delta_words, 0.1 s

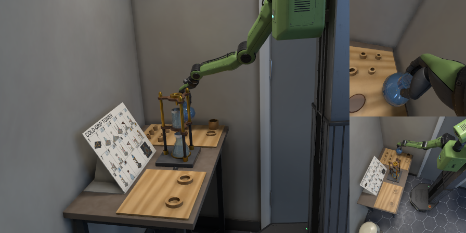R 11 632 2050, 0 100 0, -58 0 81, 36, tips 15 20 124, 24 71 125, 7 72 125, -10 40 61. Base. Camera 780, -3 32 95, 100 8 0

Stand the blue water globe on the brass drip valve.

R up 12 near 1 cw 1 close 15t502526493i498485496m499487496r500500498
